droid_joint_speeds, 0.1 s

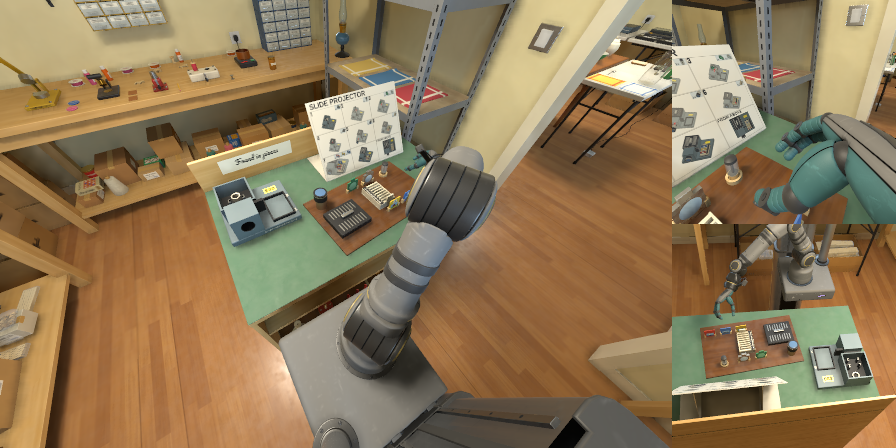R joints 68 19 6 105 81 25 -43, 409 -415 174, 68 18 -71, 30 -95 5, 43, tips 13 12 105, 20 67 105, 5 68 105. Torso joints 536. Base. Camera 4 120 641, 53 -31 -79, -51 -86 0

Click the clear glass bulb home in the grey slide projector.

[-0.80, 0.77, -0.54, -1.02, -1.04, -0.13, 1.38, 0.45, 0.000, 0.000, 0.000, 0.000, 0.000, 0.000, 0.000, 0.000, 0.000, 0.000, 0.000, 0.000, 0.00]
